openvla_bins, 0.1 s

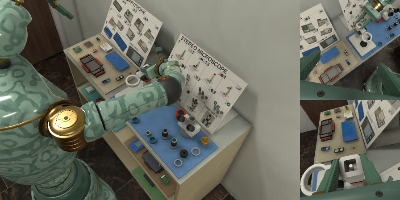R -16 -157 1312, -51 -16 85, 79 -49 38, 40. L -305 -379 1096, 60 45 65, -13 87 -48, 110. Base. Camera 1139, 0 -61 -80

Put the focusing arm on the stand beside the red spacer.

128 131 132 128 128 128 69 128 128 128 128 128 128 255 128 128 128
